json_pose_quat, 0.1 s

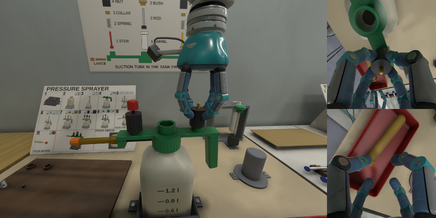R 286 -326 109, 2 46 -89, 100 -7 -1, 43, tips 0 -29 123, 28 0 123, 0 28 123, -28 0 123. L 385 -58 251, 0 0 -100, 85 53 0, 24, tips 0 18 123, 18 0 123, 0 -20 122, -19 0 123. Base. Head 2 17. Camera 170 3 320, 95 3 -30, 3 -100 0
{"right": {"position": [0.286, -0.326, 0.109], "rotation": [0.164, -0.711, -0.663, -0.169], "gripper": 0.043, "thumb": [0.000, -0.029, 0.123], "index": [0.028, 0.000, 0.123], "middle": [0.000, 0.028, 0.123], "ring": [-0.028, 0.000, 0.123]}, "left": {"position": [0.385, -0.058, 0.251], "rotation": [0.002, -0.485, -0.874, 0.001], "gripper": 0.024, "thumb": [0.000, 0.018, 0.123], "index": [0.018, 0.000, 0.123], "middle": [0.000, -0.020, 0.122], "ring": [-0.019, 0.000, 0.123]}, "base": [0.000, 0.000, 0.000], "head": [0.030, 0.300]}

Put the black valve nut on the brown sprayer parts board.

{"right": {"ring": [-0.029, 0.000, 0.123]}, "left": {"position": [0.384, -0.058, 0.255], "rotation": [0.002, -0.264, -0.964, 0.001], "gripper": 0.010, "thumb": [0.000, 0.006, 0.117], "index": [-0.001, 0.000, 0.113], "middle": [0.000, -0.002, 0.114], "ring": [-0.001, 0.000, 0.114]}}
